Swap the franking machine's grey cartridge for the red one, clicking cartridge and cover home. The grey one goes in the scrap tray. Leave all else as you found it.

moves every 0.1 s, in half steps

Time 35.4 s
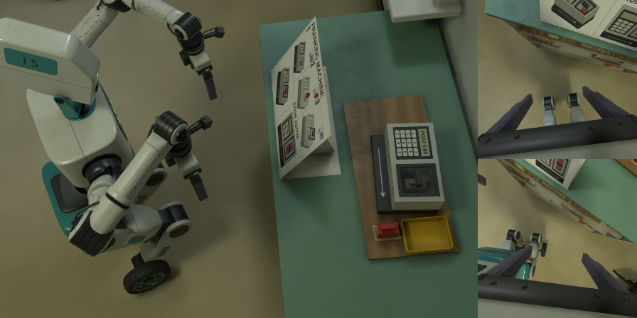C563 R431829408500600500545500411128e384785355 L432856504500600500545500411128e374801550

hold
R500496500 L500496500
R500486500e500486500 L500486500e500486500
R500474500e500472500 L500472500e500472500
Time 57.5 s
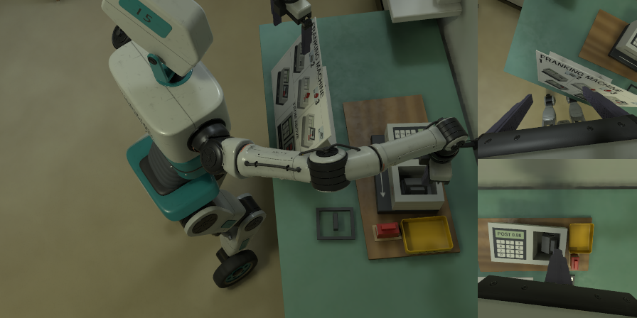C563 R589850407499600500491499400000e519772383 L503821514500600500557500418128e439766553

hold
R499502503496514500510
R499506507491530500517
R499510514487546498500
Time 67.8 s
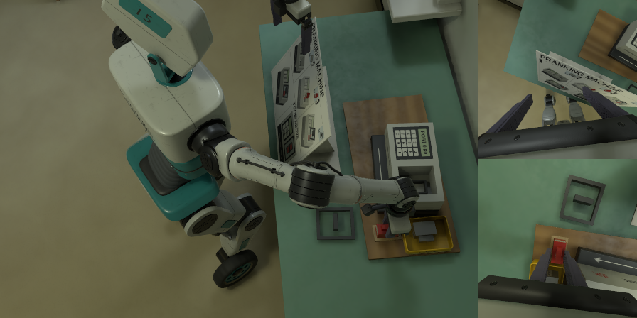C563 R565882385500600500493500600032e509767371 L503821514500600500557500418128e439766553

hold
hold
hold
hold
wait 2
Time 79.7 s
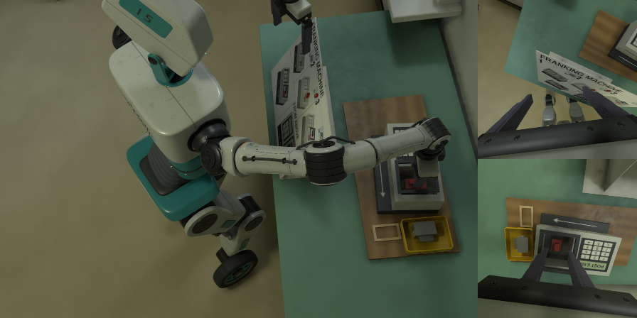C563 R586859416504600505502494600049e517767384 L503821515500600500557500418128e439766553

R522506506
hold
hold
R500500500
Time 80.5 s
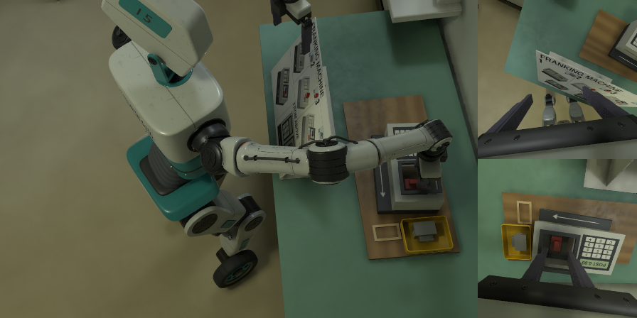C563 R588862417505600506502494600049e519769386 L503821514500600500557500418128e439766553

R499516498
R494508494
R491502491
R494502494497500504500
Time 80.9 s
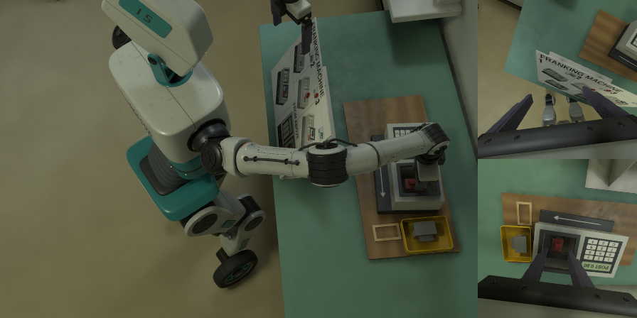C563 R587864416505600506502493600049e518770384 L503821514500600500557500418128e439766553

R498504496493500508500
R501508497491498509500
R502510499490498507500
R502510499
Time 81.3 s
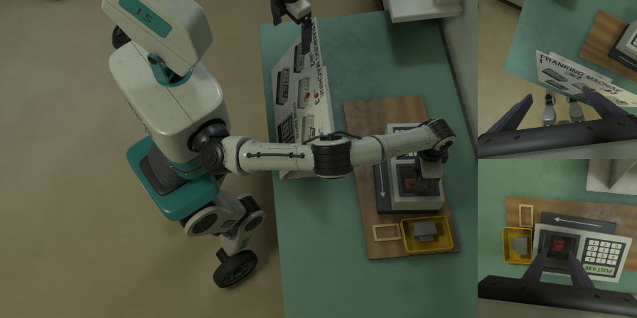C563 R587865416499600501502499600049e521772390 L503821515500600500557500418128e439766553

R502508499
hold
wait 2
R502512499
R502520499
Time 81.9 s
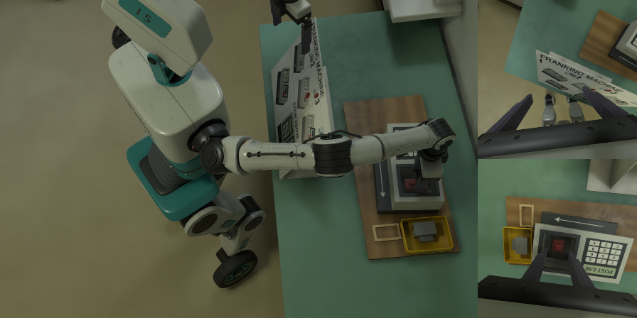C563 R587866416499600500501500600049e522772391 L502821514500600500557500418128e439766553

R502526499
R502530499
hold
hold
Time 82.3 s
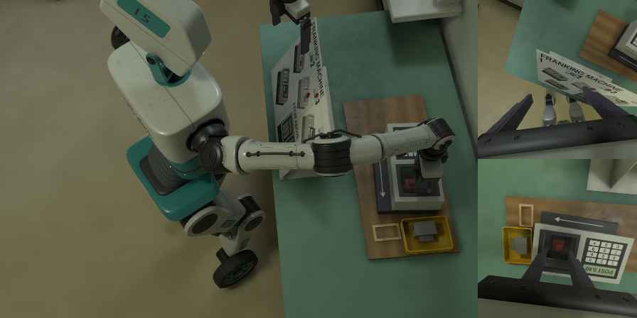C563 R587866416500600500501500600049e522772391 L502820514501600500557500418128e439766553

R502512499
R502498499
R502496499
hold
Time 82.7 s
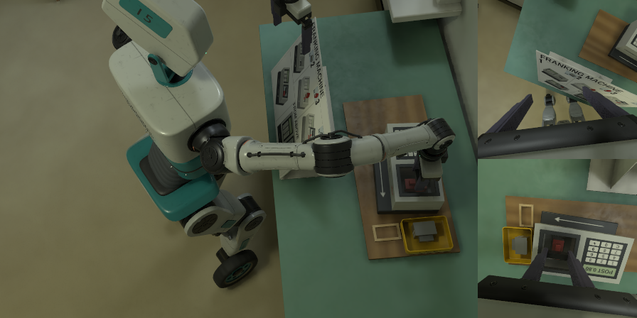C563 R587866416499600500501500600049e522772391 L503821515500600500557500418128e439766553

hold
hold
R502498499
R502500499501500502517
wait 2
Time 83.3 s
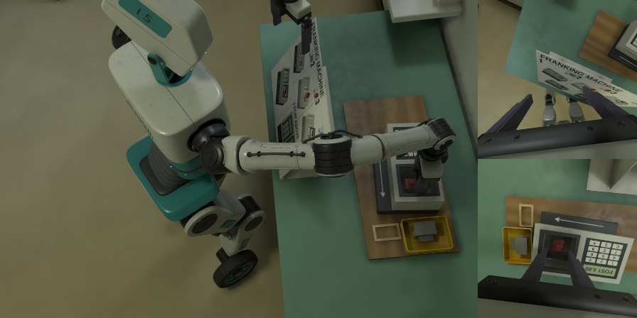C563 R587866416499600500501500600049e522772391 L503821514500600500557500418128e439766553

hold
hold
hold
R500498500
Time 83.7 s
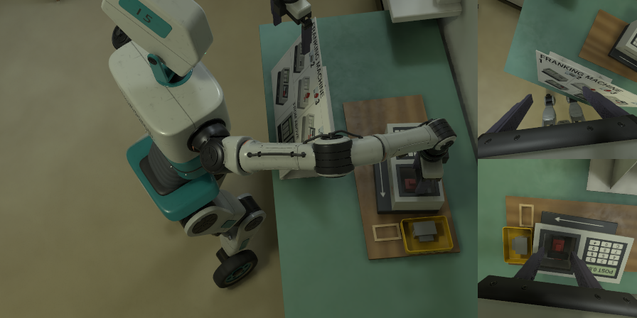C563 R587866416499600501501499600066e522772391 L503821514500600500557500418128e439766553

R500486500
R500470500
R496458502
R491454500500500500508
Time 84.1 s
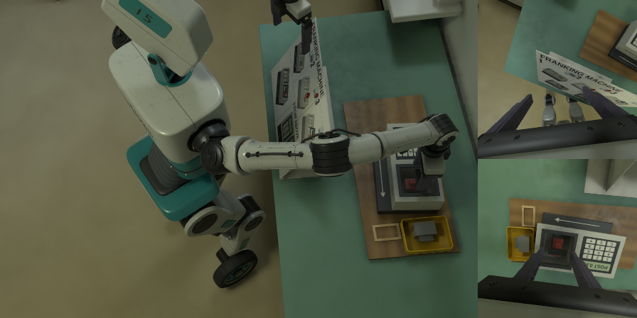C563 R587859416499600501501499600066e521770390 L503821514500600500557500418128e439766553

R472444499
R453436498498500501516
R444444498
R447460499500500500506
